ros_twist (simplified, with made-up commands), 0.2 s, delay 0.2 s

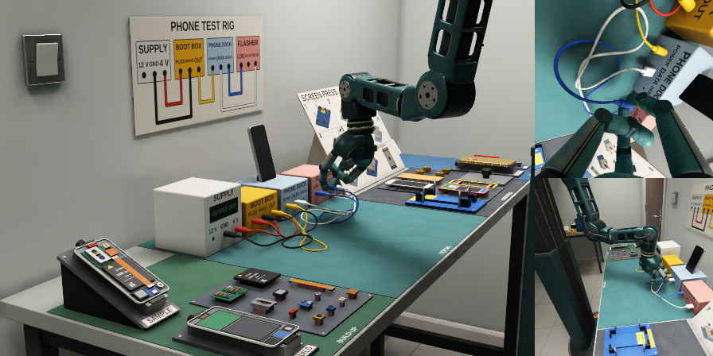R 447 -132 73, 54 -7 -84, 84 -10 54, 20, tips 0 29 106, 12 7 154, -11 6 154. Base. Camera -381 1265 454, 57 -79 -22, -81 -59 -1

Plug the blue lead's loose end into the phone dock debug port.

twist: {linear: {x: 0.051, y: 0.026, z: -0.083}, angular: {x: 0.02, y: 0.05, z: 0.20}}
gripper: {position: 0.006}
thumb: {thumb_x: 0.000, thumb_y: 0.000, thumb_z: 0.000}
index: {index_x: 0.000, index_y: 0.000, index_z: 0.000}
middle: {middle_x: 0.000, middle_y: 0.000, middle_z: 0.000}
cmd_vel: {linear: {x: 0.000, y: 0.000}, angular: {z: 0.00}}
